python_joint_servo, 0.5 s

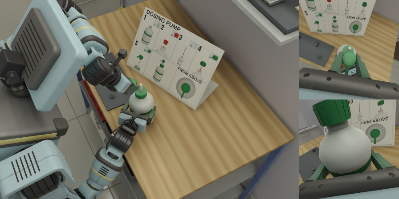R joints 34 2 -16 126 -149 56 -20, 523 -45 92, 74 64 -21, 65 -76 0, 99. L joints 148 1 -90 99 -98 97 106, 479 -55 278, 60 11 -79, 18 -98 0, 33. Torso joints 378. Camera 185 -723 1210, 28 50 -82, 88 -48 0
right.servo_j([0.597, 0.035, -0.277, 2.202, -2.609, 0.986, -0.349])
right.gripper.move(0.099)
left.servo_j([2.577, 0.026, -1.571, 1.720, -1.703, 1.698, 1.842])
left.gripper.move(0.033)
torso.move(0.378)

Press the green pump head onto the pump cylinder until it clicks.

right.servo_j([0.594, 0.036, -0.278, 2.200, -2.608, 0.981, -0.351])
right.gripper.move(0.096)
left.servo_j([2.552, 0.045, -1.613, 1.670, -1.734, 1.642, 1.783])
left.gripper.move(0.000)
torso.move(0.379)
